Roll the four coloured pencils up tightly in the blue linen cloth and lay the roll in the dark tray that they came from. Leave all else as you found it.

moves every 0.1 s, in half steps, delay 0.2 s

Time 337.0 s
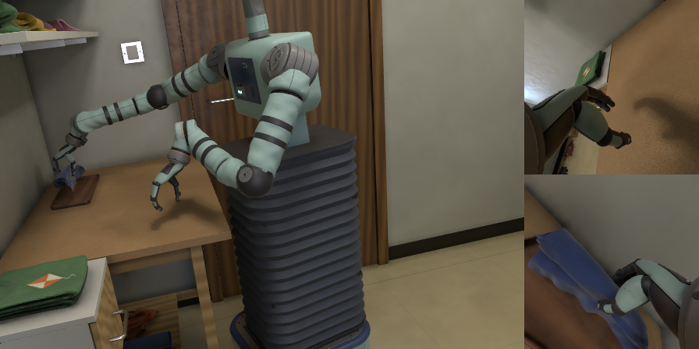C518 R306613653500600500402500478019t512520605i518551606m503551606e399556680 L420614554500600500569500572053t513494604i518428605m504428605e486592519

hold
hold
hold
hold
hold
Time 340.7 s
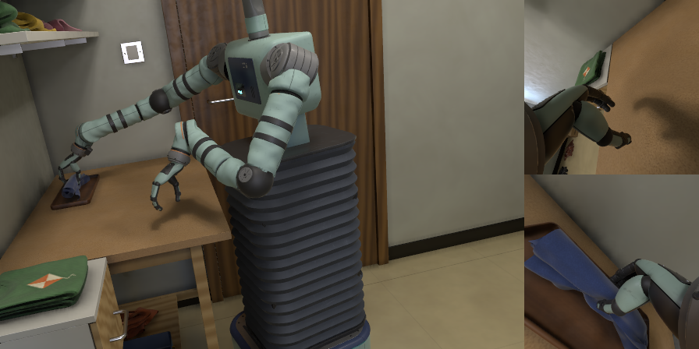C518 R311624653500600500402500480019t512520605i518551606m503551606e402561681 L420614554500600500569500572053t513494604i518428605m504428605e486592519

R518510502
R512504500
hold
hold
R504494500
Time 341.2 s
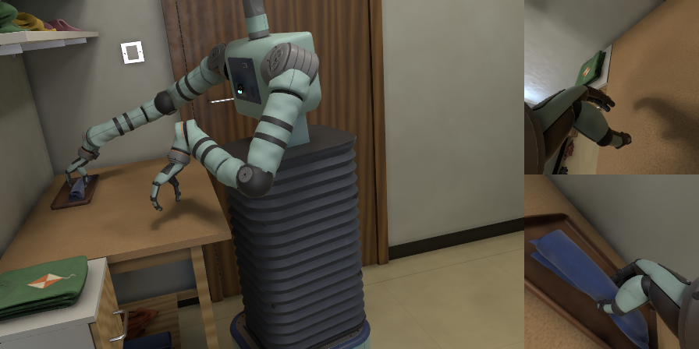C518 R314627654500600500402500480019t512520605i518551606m503551606e404563684 L420614554500600500569500572053t513494604i518428605m504428605e486592519

hold
hold
hold
hold
hold
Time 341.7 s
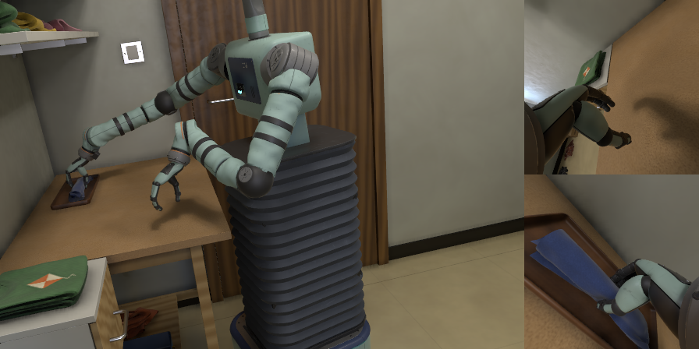C518 R315627654500600500402500480019t512520605i518551606m503551606e404563684 L420614554500600500569500572053t513494604i518428605m504428605e486592519

R502494498
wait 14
R504496498
Rt501505499i499500500m500502500
Rt500494500i500513501m500512500
Rt500487500i500519500m500516500
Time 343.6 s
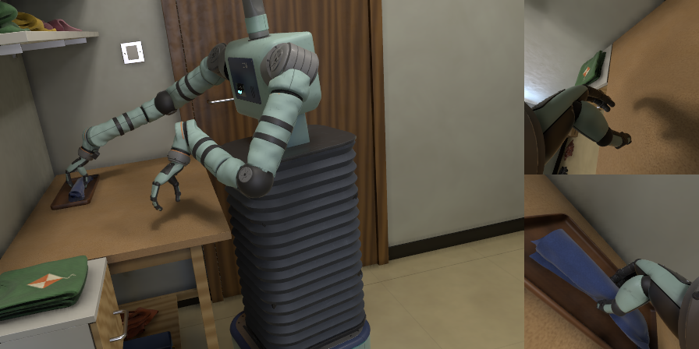C518 R315627654500600500402500480019t512520605i518551606m503551606e404563684 L420614554500600500569500572053t513494604i518428605m504428605e486592519

Rt500486500i500519499m501518499
Ri500511499
hold
Rt500499500m500502500
hold
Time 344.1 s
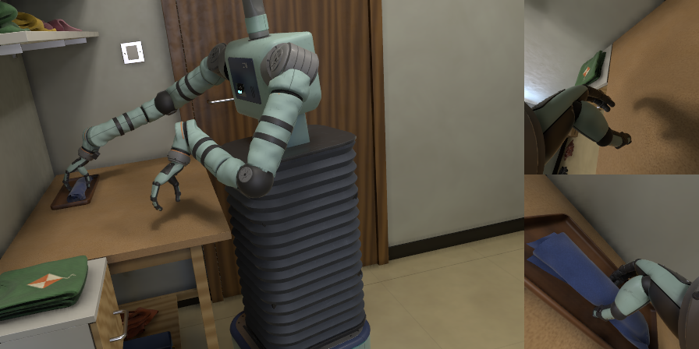C518 R315627654500600500402500480053t512506605i518572605m504572605e404563684 L420614554500600500569500572053t513494604i518428605m504428605e486592519

hold
R504488500
R504464500
R506440502
R516426510
R530422523e513456558
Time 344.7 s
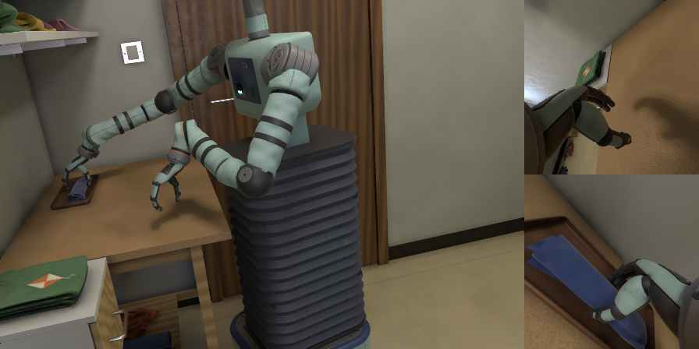C518 R315622654500600500402500480054t512506605i518573605m504573605e404560688 L420614554500600500569500572053t513494604i518428605m504428605e486592519

R545422537
R553430541
R536456525
R514484508
hold
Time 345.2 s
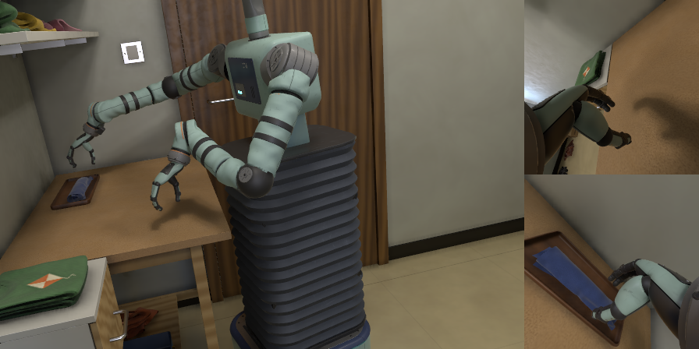C518 R324604662499600500402499480054t512506605i518573605m504573605e410548704 L420614554500600500569500572053t513494604i518428605m504428605e486592519

hold
hold
hold
hold
R504496502
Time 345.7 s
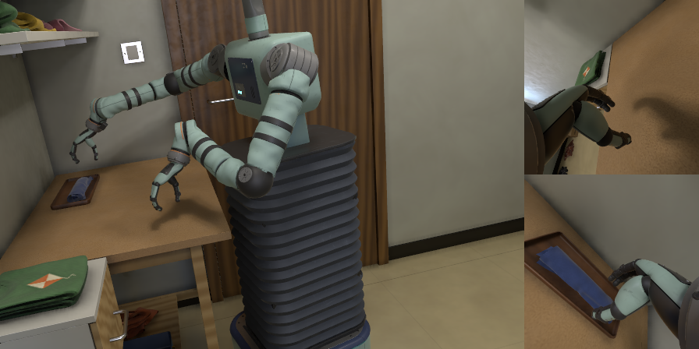C518 R324603662500600500402500480054t512506605i518573605m504573605e411548704 L420614554500600500569500572053t513494604i518428605m504428605e486592519

hold
R502496500
hold
hold
hold
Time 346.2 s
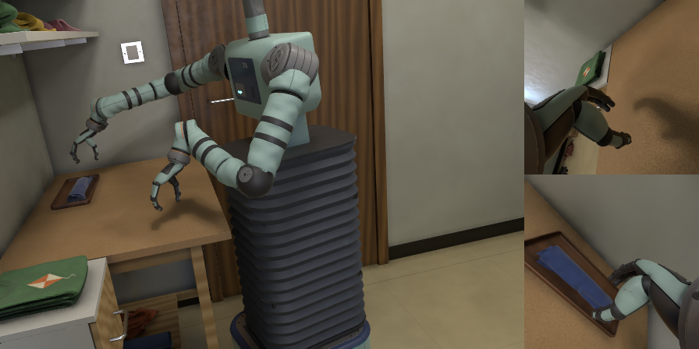C518 R324603663500600500402500480054t512506605i518573605m504573605e411548705 L420614554500600500569500572053t513494604i518428605m504428605e486592519

hold
hold
hold
hold
hold
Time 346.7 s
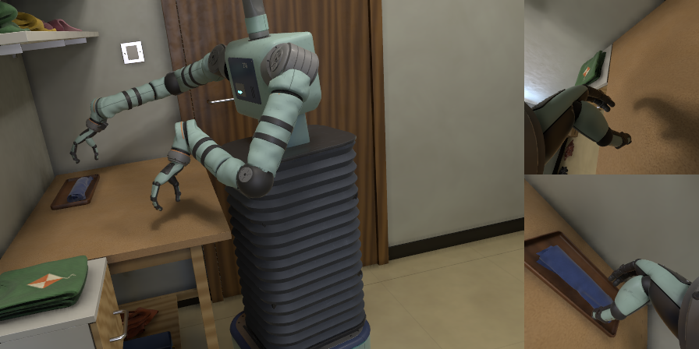C518 R324603663500600500402500480054t512506605i518573605m504573605e411548705 L420614554500600500569500572053t513494604i518428605m504428605e486592519

done
